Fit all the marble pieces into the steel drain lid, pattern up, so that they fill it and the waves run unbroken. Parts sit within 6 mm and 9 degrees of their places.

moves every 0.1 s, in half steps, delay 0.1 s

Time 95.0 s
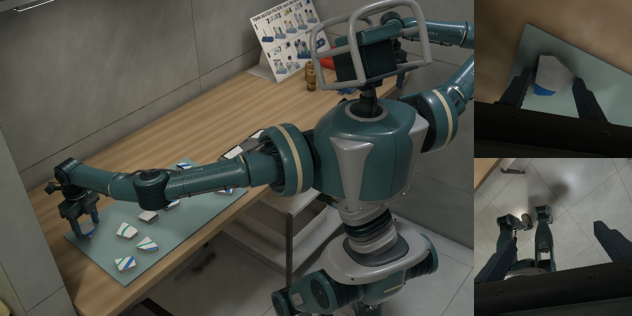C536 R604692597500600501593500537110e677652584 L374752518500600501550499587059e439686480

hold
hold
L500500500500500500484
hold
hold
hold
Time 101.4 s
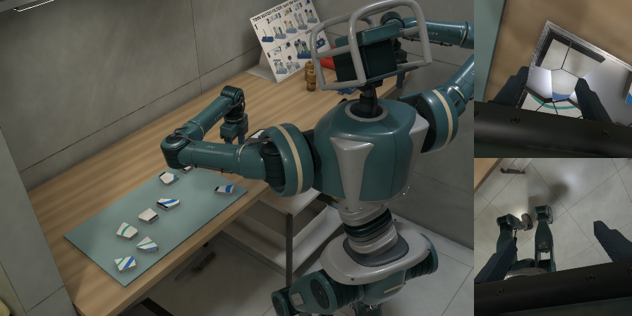C536 R604692597500600501593500537110e677652584 L483744597501600501555499583067e447694531

L406498460500578500500
L406498460500578500500
L407500462500578500500
L407502462500578500500
L404504461500578500500
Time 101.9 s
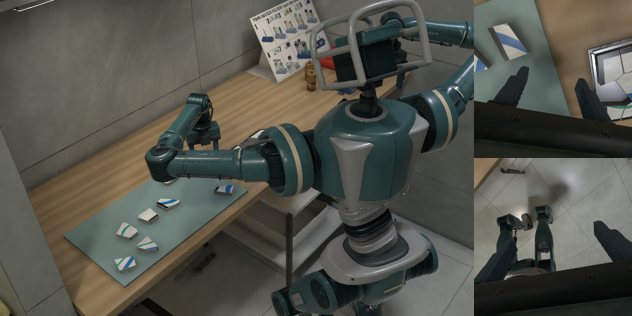C536 R604692597500600501593500537110e677652584 L457743587501600501597499524067e440691513

L405506463500578500500
L413510465501578502500
L421512468501574502500
L441512475500556500500
L466512487500534500500
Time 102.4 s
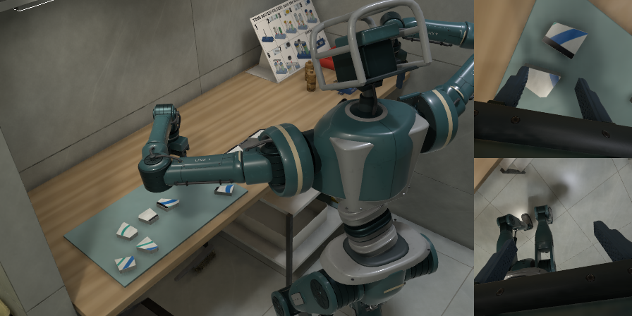C536 R604692597500600501593500537110e677652584 L432746577501600501588500453067e438689501

L485508494501516502500
hold
hold
hold
L500510500
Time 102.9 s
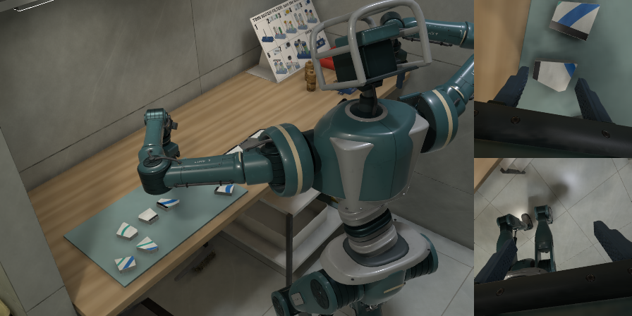C536 R604692597500600501593500537110e677652584 L428747575501600502579500439067e438689499

L500518500498498501500
L497520499
L498516501
hold
L502502499
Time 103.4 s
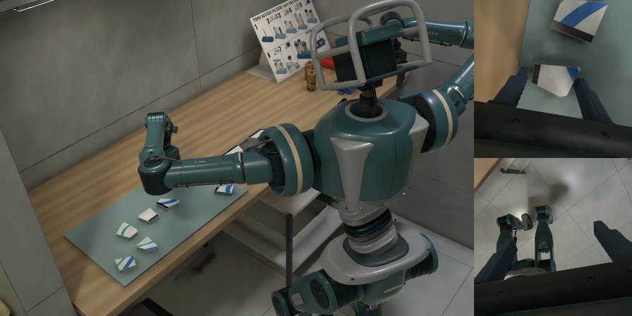C536 R604692597500600501593500537110e677652584 L427751575500600501580500440067e438690500

hold
hold
L500500500500500500484
hold
hold
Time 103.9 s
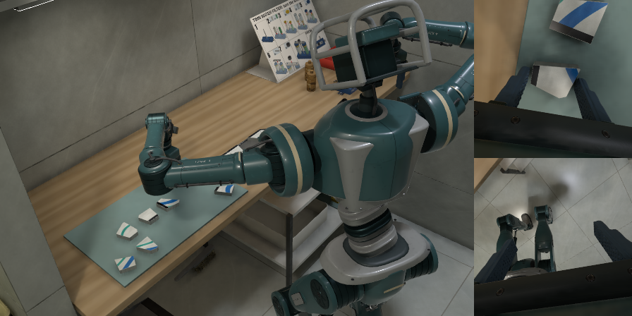C536 R604692597500600501593500537110e677652584 L428752575500600501580500440061e438690500

hold
L500498500
L500488500500500500492e498486501
L501476502e498484501
L508468507e500492500
